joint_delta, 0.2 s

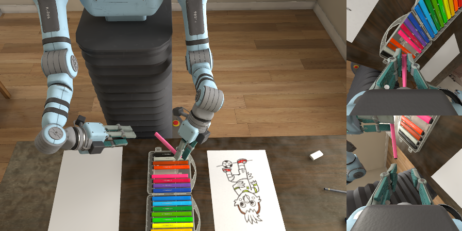R joints 45 -7 44 44 -109 -17, 412 1 119, -39 68 -62, 31 -54 -79, 36. L joints 23 7 91 27 -101 49, 455 178 82, 21 -32 -92, 64 -67 38, 12. Torso joints 364. Camera 850 145 818, -60 1 -80, 2 100 0

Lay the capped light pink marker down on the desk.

R497515508509486495500 L493532494486482568488
